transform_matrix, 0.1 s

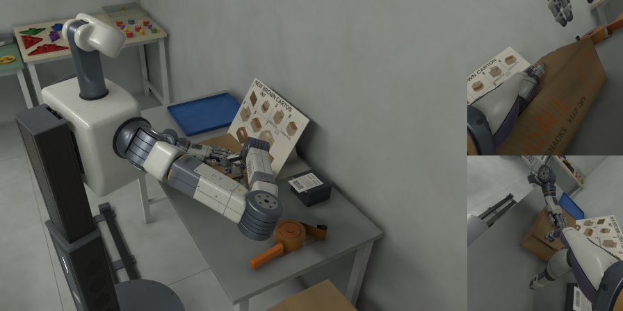R 403 -208 181, 1 0 -100, 27 96 0, 96, tips 15 -11 123, 24 105 125, 6 106 125, -10 40 67, -21 39 60. L 475 -3 67, 26 -37 -89, -59 67 -45, 30, tips 56 -104 74, 27 -143 98, 4 -154 102, -18 -145 97, -40 -123 85. Base. Camera -411 -1052 1154, 56 58 -59, 73 -69 0
right matrix: -0.964 0.265 0.005 0.403 0.265 0.964 -0.001 -0.208 -0.005 0.000 -1.000 0.181; gripper: 0.096; thumb: 0.015 -0.011 0.123; index: 0.024 0.105 0.125; middle: 0.006 0.106 0.125; ring: -0.010 0.040 0.067; little: -0.021 0.039 0.060
left matrix: -0.768 -0.588 0.255 0.475 -0.639 0.673 -0.372 -0.003 0.047 -0.449 -0.892 0.067; gripper: 0.030; thumb: 0.056 -0.104 0.074; index: 0.027 -0.143 0.098; middle: 0.004 -0.154 0.102; ring: -0.018 -0.145 0.097; little: -0.040 -0.123 0.085
base: 0.000 0.000 0.000

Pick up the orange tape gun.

right matrix: -0.930 0.339 0.144 0.422 0.338 0.941 -0.028 -0.245 -0.145 0.022 -0.989 0.153; gripper: 0.078; thumb: 0.015 0.001 0.124; index: 0.024 0.091 0.125; middle: 0.006 0.094 0.125; ring: -0.010 0.041 0.066; little: -0.021 0.039 0.059
left matrix: -0.770 -0.601 0.213 0.470 -0.636 0.693 -0.340 -0.001 0.056 -0.397 -0.916 0.050; gripper: 0.014; thumb: 0.055 -0.103 0.075; index: 0.028 -0.137 0.102; middle: 0.005 -0.146 0.110; ring: -0.017 -0.138 0.105; little: -0.039 -0.117 0.091
